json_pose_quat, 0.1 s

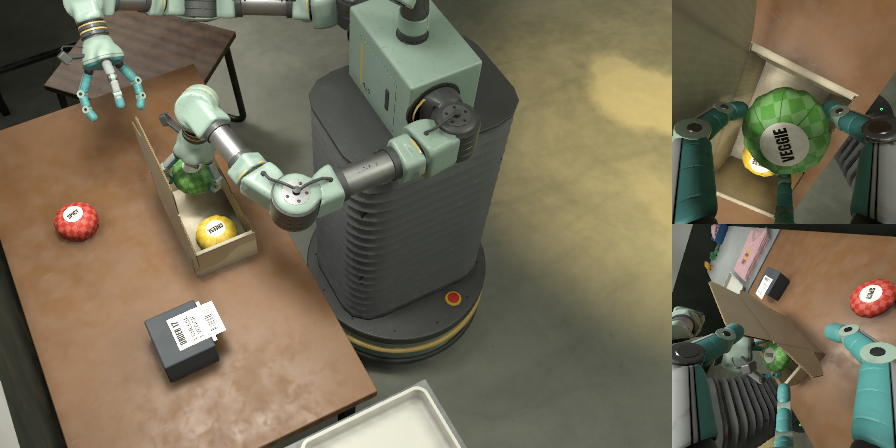R 636 -178 272, 8 80 -59, 7 -60 -80, 101, tips 0 -58 147, 51 29 147, -51 29 147. L 534 -55 121, 14 -13 -98, -57 -82 2, 93, tips 0 57 147, 46 -26 147, -47 -26 146. Base. Camera 739 1068 1553, -25 -50 -83, -89 45 0
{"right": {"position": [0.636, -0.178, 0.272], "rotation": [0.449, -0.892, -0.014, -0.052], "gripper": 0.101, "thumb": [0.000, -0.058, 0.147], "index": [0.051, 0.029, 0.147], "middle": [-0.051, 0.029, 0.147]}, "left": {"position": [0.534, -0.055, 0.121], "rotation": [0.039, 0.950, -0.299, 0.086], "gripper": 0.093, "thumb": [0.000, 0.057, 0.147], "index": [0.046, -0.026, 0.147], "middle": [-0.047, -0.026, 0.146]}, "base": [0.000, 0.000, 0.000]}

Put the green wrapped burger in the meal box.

{"right": {"thumb": [0.000, -0.059, 0.147]}, "left": {"position": [0.533, -0.054, 0.079], "rotation": [0.041, 0.949, -0.301, 0.085], "gripper": 0.078, "thumb": [0.000, 0.047, 0.146], "index": [0.036, -0.019, 0.146], "middle": [-0.036, -0.018, 0.145]}}
